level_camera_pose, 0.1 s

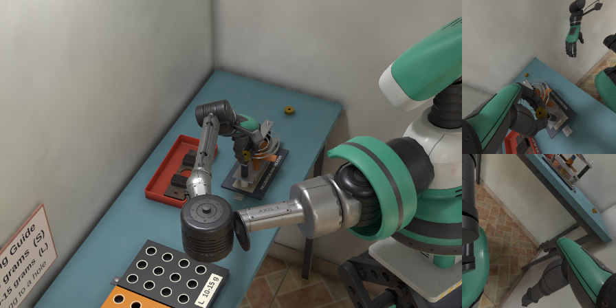R 466 1430 1320, 0 100 1, -99 0 17, 96, tips 15 -12 123, 21 106 124, 4 106 125, -12 107 122, -28 104 102. L 35 1204 1229, -1 100 0, -59 -1 -81, 18, tips 16 -30 124, 24 -62 125, 6 -63 125, -10 -40 59, -21 -40 53. Base. Camera 2123, 0 70 71, 100 0 0
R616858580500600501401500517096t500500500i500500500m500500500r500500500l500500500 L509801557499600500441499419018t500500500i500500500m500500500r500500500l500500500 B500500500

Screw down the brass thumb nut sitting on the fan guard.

R616857580 L508801558500600500411500455003t498483495i499508498m500508497r500499498l500500499
